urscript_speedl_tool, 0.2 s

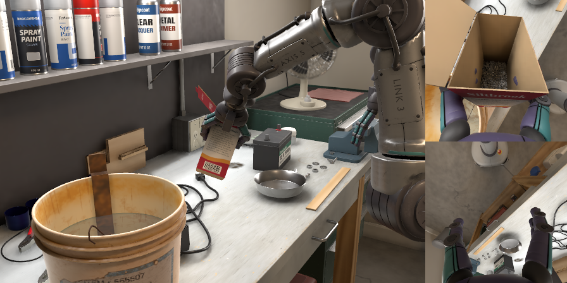R 328 274 866, 0 100 0, -98 0 -21, 83, tips 0 -50 96, 8 49 97, -8 49 97. L 16 250 798, -21 80 57, 93 33 -13, 47, tips 0 29 96, 8 -30 97, -8 -29 97. Camera 548, 0 30 95, 100 1 0

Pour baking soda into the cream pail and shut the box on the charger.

speedl(in_tool([0.000, 0.000, 0.000, 0.00, 0.00, 0.00]), a=5) # right
rq_move(0) # right
set_thumb([0.000, 0.000, 0.000]) # right
set_index([0.000, 0.000, 0.000]) # right
set_middle([0.000, 0.000, 0.000]) # right
speedl(in_tool([-0.121, -0.121, -0.155, 0.38, -0.39, 0.00]), a=5) # left
rq_move(156) # left
set_thumb([0.000, 0.000, 0.000]) # left
set_index([0.000, 0.000, 0.000]) # left
set_middle([0.000, 0.000, 0.000]) # left
